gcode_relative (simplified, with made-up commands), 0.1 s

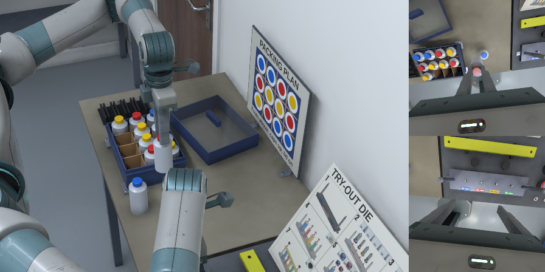R 417 -316 216, 0 0 -100, 0 -100 0, 128. L 478 106 248, 1 -1 -100, 5 -100 1, 25. Base. Camera 210 -1056 1228, 24 73 -64, 95 -30 1

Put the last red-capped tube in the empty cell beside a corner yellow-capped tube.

T2 G91 G1 X-6.5 Y22.0 Z-0.2 A0.0 B0.0 C0.0 S20.6
